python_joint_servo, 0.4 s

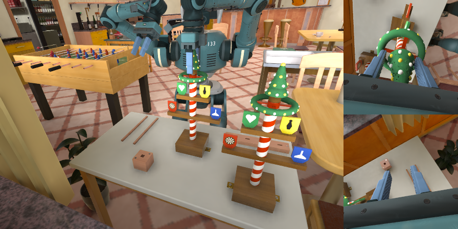R joints 147 45 -106 120 96 -100 -86, 412 -225 406, 56 -31 -77, -49 -87 0, 40. L joints 139 0 -126 65 -32 88 126, 477 1 363, 0 0 -100, -98 20 0, 58. Torso joints 282. Base. Camera 1142 64 550, -85 -19 -49, -19 98 -5
right.servo_j([2.560, 0.792, -1.847, 2.086, 1.680, -1.738, -1.493])
right.gripper.move(0.040)
left.servo_j([2.421, 0.001, -2.199, 1.129, -0.566, 1.539, 2.194])
left.gripper.move(0.058)
torso.move(0.282)
base.move(0.000, 0.000, 0.000)

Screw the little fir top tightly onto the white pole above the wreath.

right.servo_j([2.560, 0.792, -1.846, 2.084, 1.680, -1.739, -1.494])
left.servo_j([2.430, -0.006, -2.214, 1.127, -0.550, 1.536, 2.456])
left.gripper.move(0.043)
